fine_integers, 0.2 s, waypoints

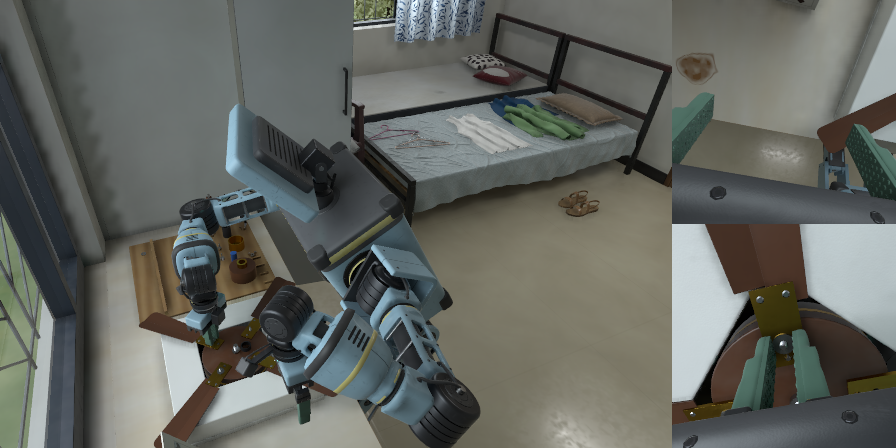R 443 12 98, 0 -1 -100, -70 -71 0, 16. L 334 400 305, -1 0 -100, 0 -100 0, 110. Base. Camera 479 947 1089, -32 -75 -58, -92 39 0
44274,1181,9753,29005,-11875,114,1596,33352,39963,30541,31381,-9,-78,11000,0,0,0

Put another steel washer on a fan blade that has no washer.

44259,1132,9255,29006,-11881,104,784,33354,39960,30541,31381,-10,-79,11000,-11,-1,0
